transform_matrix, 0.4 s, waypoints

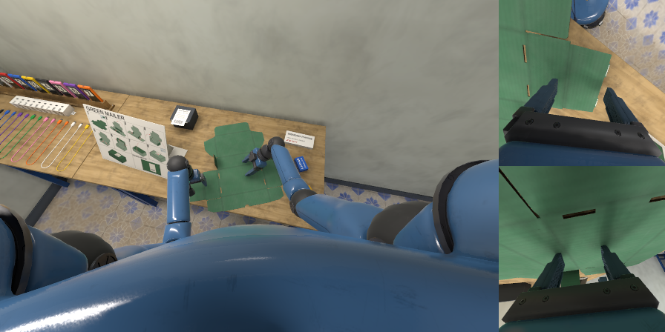R 502 -25 21, -8 62 -78, -99 -13 0, 70. L 419 233 41, 0 -3 -100, -12 99 -3, 87. Base. Camera 89 -6 879, 44 -4 -90, -8 -100 0
right matrix: 0.099 -0.992 -0.077 0.502 -0.777 -0.125 0.617 -0.025 -0.622 -0.001 -0.783 0.021; gripper: 0.070
left matrix: -0.992 -0.123 0.002 0.419 -0.123 0.992 -0.028 0.233 0.001 -0.028 -1.000 0.041; gripper: 0.087
base: 0.000 0.000 0.000

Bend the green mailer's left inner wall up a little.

right matrix: 0.099 -0.992 -0.075 0.502 -0.779 -0.124 0.615 -0.024 -0.619 -0.002 -0.785 0.015
left matrix: -0.992 -0.124 0.006 0.423 -0.124 0.992 -0.034 0.235 -0.001 -0.035 -0.999 0.031
